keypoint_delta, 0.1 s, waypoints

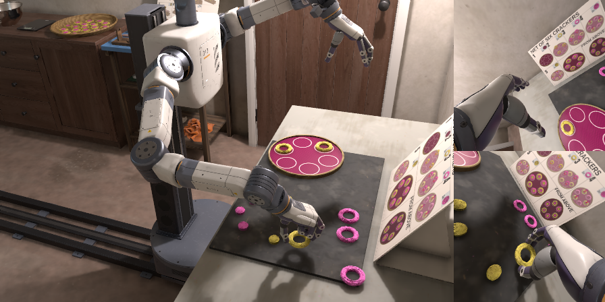R 144 839 865, 0 100 0, 98 0 19, 52, tips 15 12 125, 24 79 125, 6 80 125, -10 40 58, -21 40 53. L 340 539 1306, 0 100 0, -93 0 38, 96, tips 15 12 123, 21 -106 124, 4 -106 125, -13 -107 122, -28 -104 102. Base. Camera 894, -3 54 84, 100 6 0

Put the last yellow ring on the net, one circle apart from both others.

R523482598514500502485500499t501512499i500494500m500494499r499502499l500501499 L500500500 B500500500
